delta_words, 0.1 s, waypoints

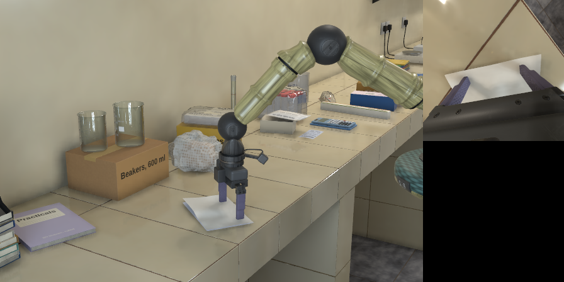R 47 623 1481, -1 100 2, 36 2 -93, 110. Camera 638, 0 28 96, 100 1 0

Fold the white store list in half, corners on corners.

R left 1 down 6 away 5 tipnear 1
